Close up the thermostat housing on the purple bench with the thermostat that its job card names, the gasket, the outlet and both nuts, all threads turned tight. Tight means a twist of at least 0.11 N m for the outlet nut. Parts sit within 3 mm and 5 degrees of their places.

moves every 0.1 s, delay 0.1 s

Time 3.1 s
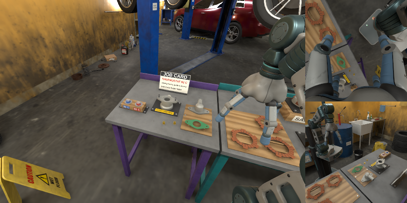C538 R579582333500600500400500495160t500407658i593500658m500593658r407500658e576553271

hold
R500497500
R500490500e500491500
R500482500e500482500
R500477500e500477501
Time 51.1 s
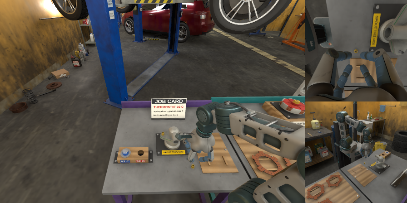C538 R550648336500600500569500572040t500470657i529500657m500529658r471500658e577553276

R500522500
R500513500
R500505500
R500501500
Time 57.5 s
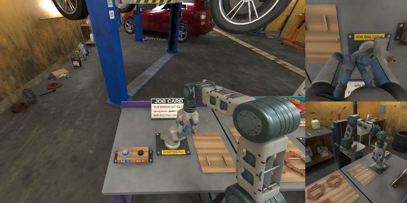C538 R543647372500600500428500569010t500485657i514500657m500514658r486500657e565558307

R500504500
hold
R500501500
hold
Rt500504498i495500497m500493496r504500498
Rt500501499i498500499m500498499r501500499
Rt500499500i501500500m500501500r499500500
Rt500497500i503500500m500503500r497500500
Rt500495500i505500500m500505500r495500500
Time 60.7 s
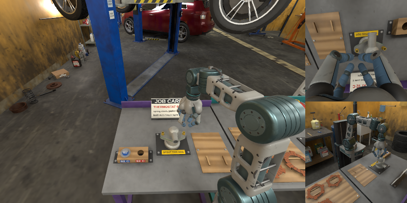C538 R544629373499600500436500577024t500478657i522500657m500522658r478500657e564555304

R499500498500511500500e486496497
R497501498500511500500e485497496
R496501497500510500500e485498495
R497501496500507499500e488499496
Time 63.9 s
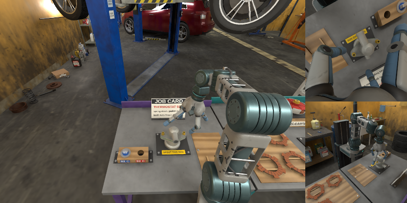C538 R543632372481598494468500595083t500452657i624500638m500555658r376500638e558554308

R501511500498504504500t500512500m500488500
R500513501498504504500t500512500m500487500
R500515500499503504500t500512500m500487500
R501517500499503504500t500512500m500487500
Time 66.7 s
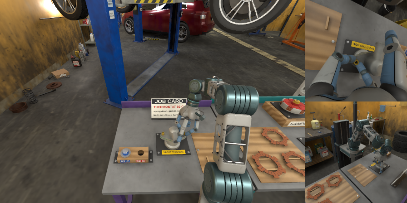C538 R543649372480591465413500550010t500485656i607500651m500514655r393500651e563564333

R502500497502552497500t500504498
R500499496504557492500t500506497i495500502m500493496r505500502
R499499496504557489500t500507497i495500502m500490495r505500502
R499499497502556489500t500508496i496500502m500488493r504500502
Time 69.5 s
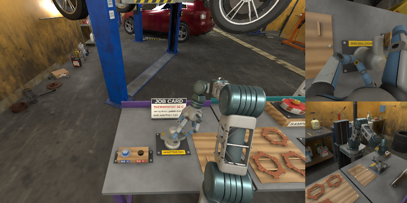C538 R543649372470592473433500575008t500486657i620500642m500514656r380500642e564562330

R498499496504558489500i493500505r507500505
R498499497502557488500i493500505r507500505
R499499498501556494500i493500505r507500505
R499499498502557502500t500511494i493500504m500482490r507500504e490496461
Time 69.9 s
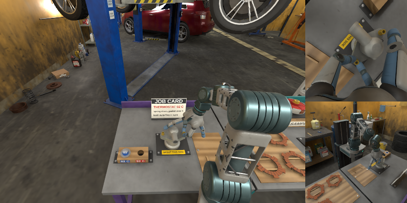C538 R543649372474597503512501599007t500487656i612500648m500514656r388500648e559554309

R499500498504557507500t500505497i499500501m500491495r501500501
R499500497506556508500t500499500i504500497m500501500r496500497
R498500498505542505500t500498500m500503500
R499500499503520502500t500496500m500504500
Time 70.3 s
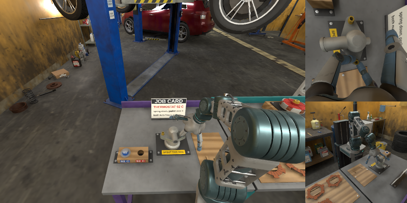C538 R543649371479593529580500560011t500486656i610500649m500516656r390500649e554553292

R501500501499490499500
R501500502495463496500
R501500504494447493500t500497500i505500497m500501500r495500497
R501500504495443492500t500497501i508500495m500502501r493500495
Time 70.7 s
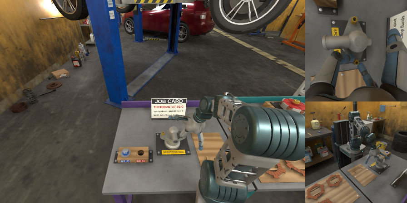C538 R543649371476595521563499578017t500482656i612500647m500518656r388500647e554553293

R500500502497443496500i508500494m500502501r492500494
R500500502499443503500i506500495m500502501r494500495
R501501503499443510500i504500496r495500496
R501501504496444513500i503500497m500500501r496500497
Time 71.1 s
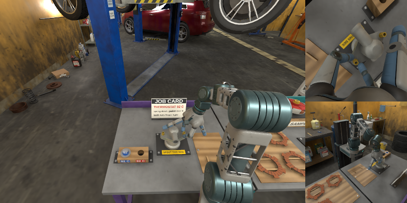C538 R543649372472596498494501600021t500480657i621500641m500520657r380500641e561554310

R500501504495444510500t500504500i502500498m500496500
R499501503497443504500m500495500
R497501501499458501500t500504500m500495500
R497501500500480500500t500504500m500496500
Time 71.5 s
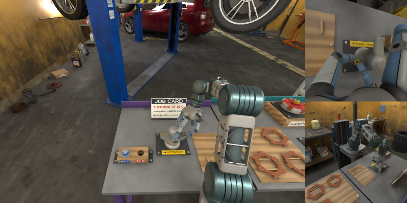C538 R543649372477591466417500556015t500483657i624500638m500517657r376500638e564563331

Rt500504500m500502500
Rt500503498m500496498
R500501499500516500500t500507496i495500504m500486493r503500503
R501500498500538500500t500511493i493500506m500478488r506500506
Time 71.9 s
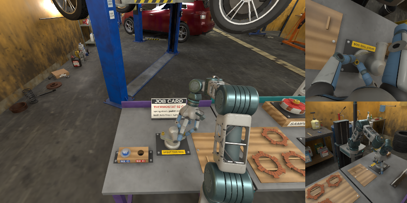C538 R543649372480591465413500549011t500485657i624500638m500515657r376500638e563564334

R501499497502554497500t500513492r507500506
R500499496504558492500i493500505r508500506
R499499496504558488500t500512493i493500505r507500506
R499499497502557488500i493500505r507500505
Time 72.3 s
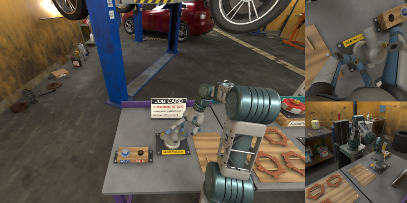C538 R543649372468593486460500592008t500486656i617500644m500513656r383500645e563557320

R499499497501557494500i493500505r507500505
R500499497502557502500t500511494i493500504e490495461
R500500496504557507500t500505497i499500501m500491495r501500500
R499500496506556508500t500499500i504500497m500501500r496500497
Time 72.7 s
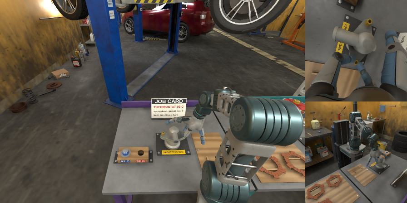C538 R543649372475596516551499586008t500486656i607500651m500513656r392500651e557553301

R498500497505542506500t500498500m500502500
R499500499502520503500t500496500m500503500r497500498
hold
Rt500498500
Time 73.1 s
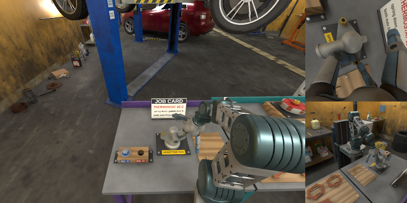C538 R543649371480593532586500551015t500483656i612500647m500517657r388500648e552554288

Ri502500499m500502500r498500499
Rt500499501i504500498r496500497
Ri506500496m500503500r494500496
R500499501498485498500t500498501i506500495m500502501r494500495
R501499502496463495500
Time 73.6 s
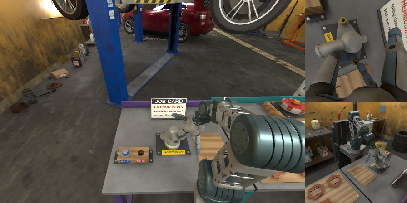C538 R543649371480593532586500552018t500481656i616500645m500519656r384500645e552554288

R502500503494448493500i504500497m500501501r496500496
R501501503495444492500i504500497m500501500r496500497
R499500503498443496500t500499500i503500497m500501500r497500497
R500500503499443503500i502500498r497500498
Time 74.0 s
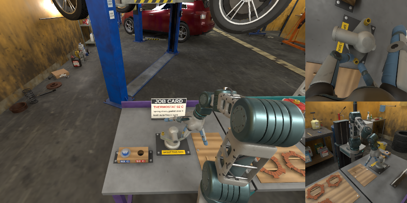C538 R543649372475596510536499593021t500480657i622500640m500520657r379500641e557553302

R501501503498443509500
R501501503496444513500i501500499m500499500
R499501503495444510500t500504500m500495500r499500499
R499502503497444505500
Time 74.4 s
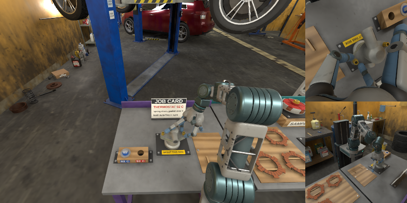C538 R543649372468593483454501589023t500479657i623500639m500521657r377500639e564558321

R497501502499458501500m500495500
R497501500500480500500t500504500m500496500
Rt500504501m500502501
Rt500499500m500501500
